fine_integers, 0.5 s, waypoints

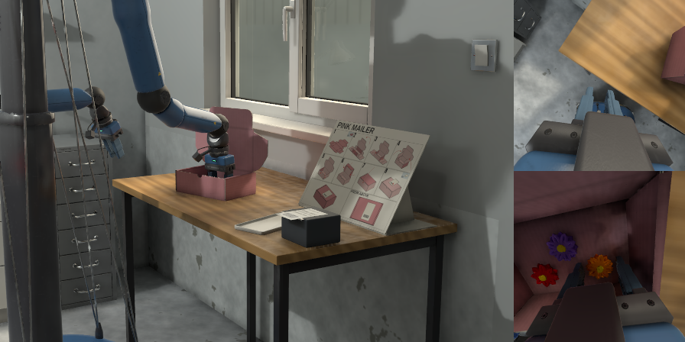R 498 -213 780, 8 -1 -100, -8 -100 0, 59. L 381 160 886, 43 1 -90, 0 -100 0, 24. Base. Camera -1459 -1775 1312, 80 58 -18, 59 -81 0
49772,-21323,78020,31345,-1288,1321,5930,38087,15998,88566,-30580,-30,-6966,2407,0,0,0

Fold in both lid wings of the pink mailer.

49813,-21315,88406,31334,-1294,1322,5930,38095,16002,88566,-30580,-30,-6966,2407,-5,13,2
